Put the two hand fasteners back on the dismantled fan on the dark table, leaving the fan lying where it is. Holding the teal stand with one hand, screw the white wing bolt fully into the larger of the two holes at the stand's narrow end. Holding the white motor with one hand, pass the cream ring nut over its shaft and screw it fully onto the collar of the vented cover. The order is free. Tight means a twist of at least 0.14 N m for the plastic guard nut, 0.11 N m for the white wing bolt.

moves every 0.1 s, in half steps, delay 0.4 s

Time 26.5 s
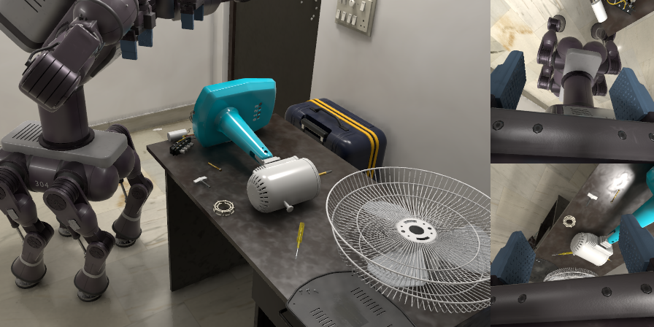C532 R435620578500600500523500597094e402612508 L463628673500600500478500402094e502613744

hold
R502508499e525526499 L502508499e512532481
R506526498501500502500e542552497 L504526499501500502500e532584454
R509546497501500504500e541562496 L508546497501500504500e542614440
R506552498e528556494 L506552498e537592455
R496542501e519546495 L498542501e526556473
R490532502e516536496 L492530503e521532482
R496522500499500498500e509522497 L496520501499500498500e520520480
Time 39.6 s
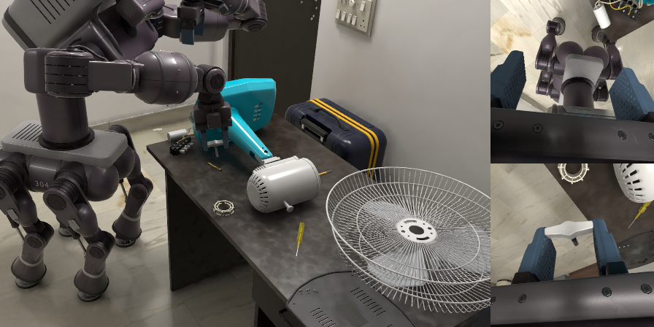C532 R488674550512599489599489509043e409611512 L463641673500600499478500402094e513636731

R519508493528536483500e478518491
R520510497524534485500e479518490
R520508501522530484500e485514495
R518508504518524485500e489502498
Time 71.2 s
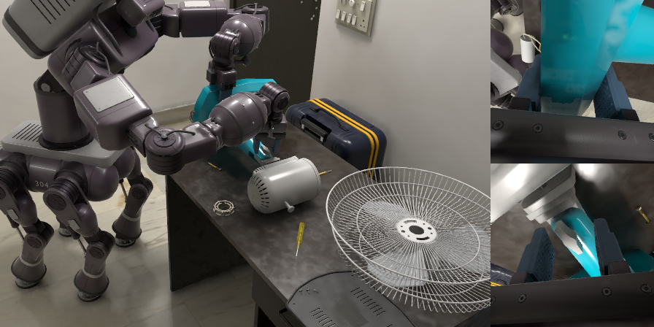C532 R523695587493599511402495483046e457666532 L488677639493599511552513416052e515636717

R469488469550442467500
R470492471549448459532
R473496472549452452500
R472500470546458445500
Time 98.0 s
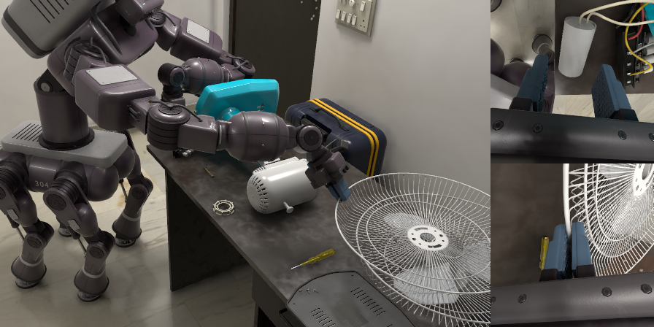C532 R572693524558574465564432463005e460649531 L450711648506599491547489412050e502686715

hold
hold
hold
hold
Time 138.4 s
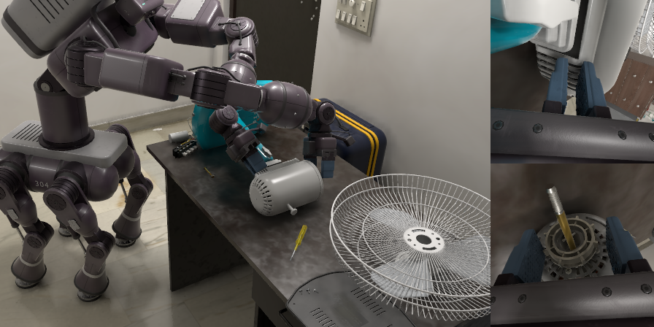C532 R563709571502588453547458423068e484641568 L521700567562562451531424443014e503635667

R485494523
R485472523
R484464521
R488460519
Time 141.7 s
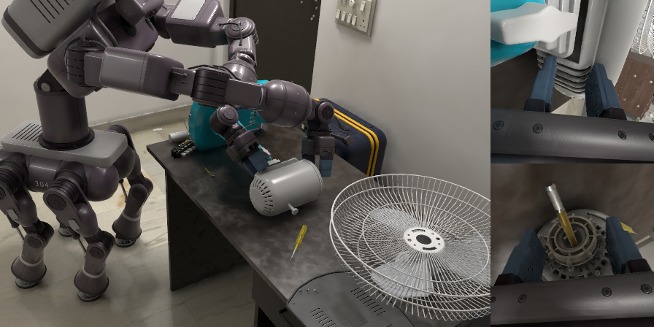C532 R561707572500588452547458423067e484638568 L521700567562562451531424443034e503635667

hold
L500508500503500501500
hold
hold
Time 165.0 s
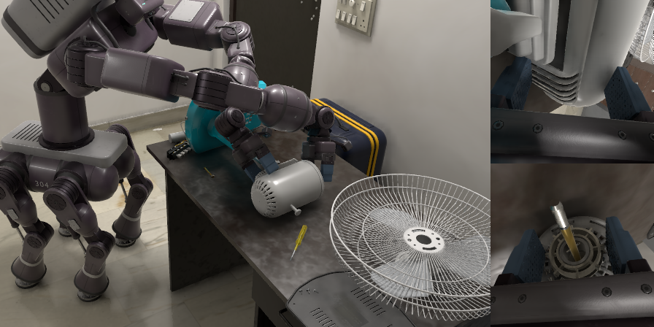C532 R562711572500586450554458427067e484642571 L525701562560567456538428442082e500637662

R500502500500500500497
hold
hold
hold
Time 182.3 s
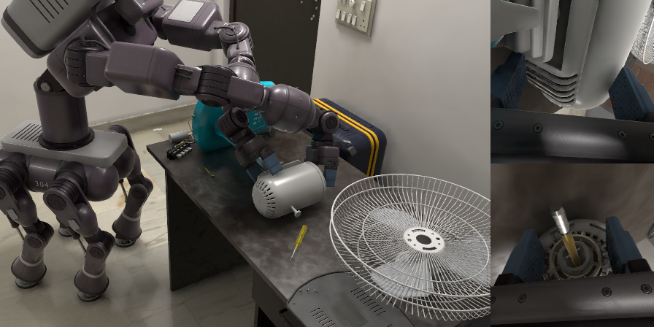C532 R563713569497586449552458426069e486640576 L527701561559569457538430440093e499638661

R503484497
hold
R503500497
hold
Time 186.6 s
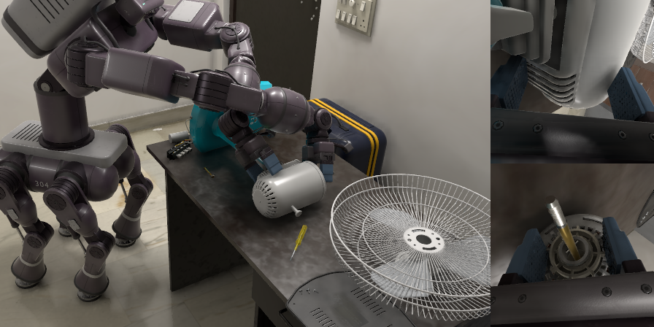C532 R563710568507574433543438435061e485642573 L527701560558569457538430440090e499638661

hold
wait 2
R501500497500500500520 L501504502503500501504
hold
hold
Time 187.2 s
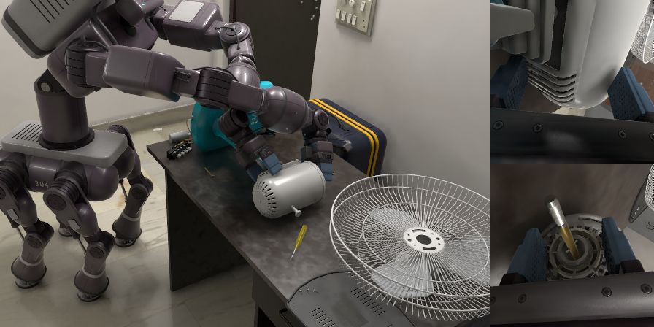C532 R563710568508572431541434437060e485642573 L527701560558569457538430440090e499638661

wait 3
R498490511503500501500 L495494504
R497466531505500502500 L481474513e505470509
R494438547510498505500 L466452519e507452514
R493418556520496508500 L452440520
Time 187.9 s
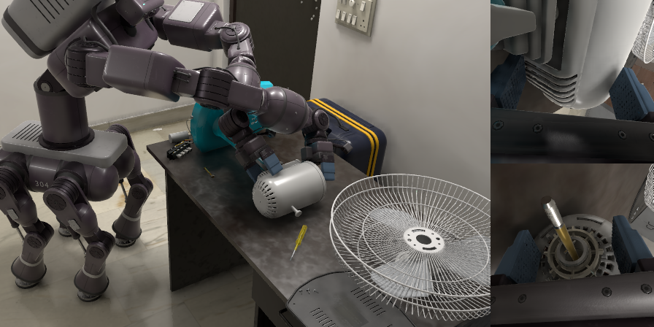C532 R564710568508572431541434437080e485642573 L527701561558569457538430440094e499638661

R493412551528494511500 L444444516
R497410544530494512500 L443446514
R497414537527494509500 L443448513
R497424527520496508500 L448456510
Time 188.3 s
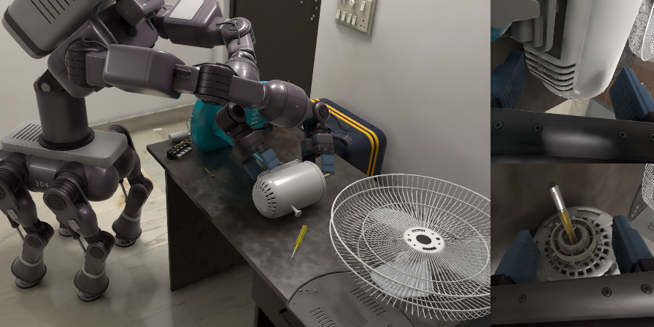C532 R563704573508574433542437435080e485637573 L524696563558569457538430440094e500632663

R498450518513498506500 L462470506
R500478506 L482488502
L496496500
R502500499
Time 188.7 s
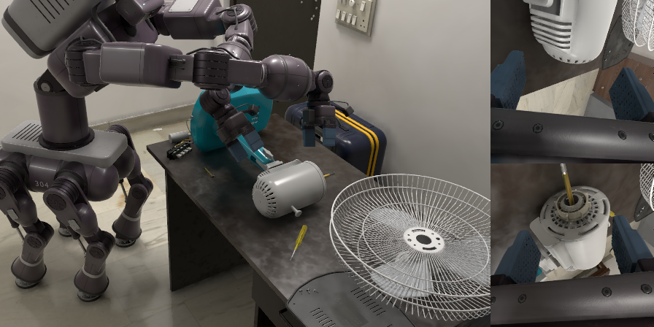C532 R562683584504587451549456425080e483624570 L510683566558569457538430440094e500621665

hold
hold
hold
hold
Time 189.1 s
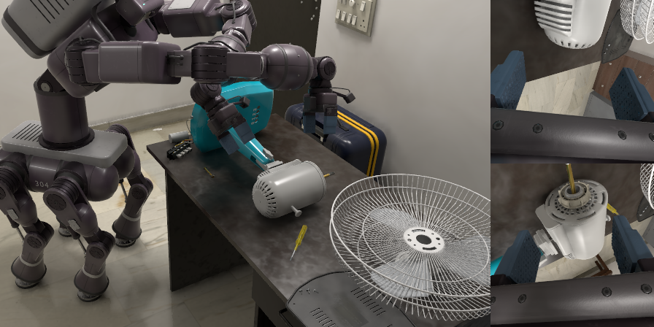C532 R562679585502589455551460424080e483623570 L507680567558569457538430440094e500620665

hold
hold
hold
hold
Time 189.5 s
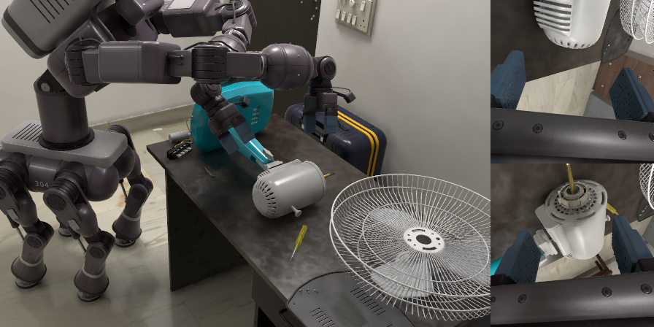C532 R562678585502589454551460424080e483623570 L507680566558569457538430439094e500620665

hold
hold
hold
hold
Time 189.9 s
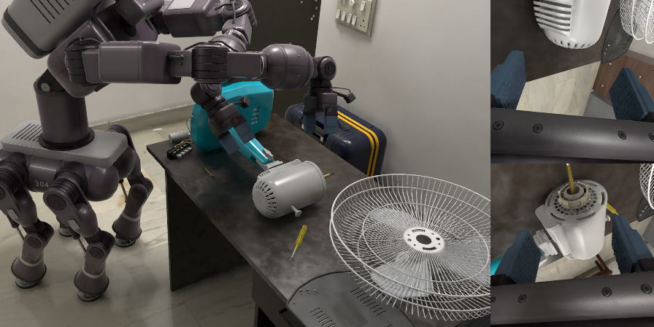C532 R562678585502589454551460424080e483623570 L507680566558569457538430439094e500620665

hold
hold
hold
hold
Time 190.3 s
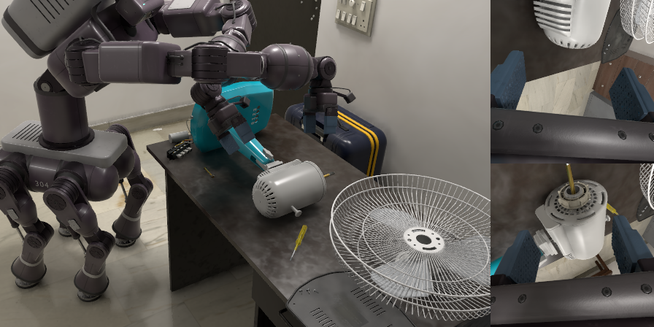C532 R562678585502589454551460424080e483623570 L507680566558569457538430439094e500620665

done
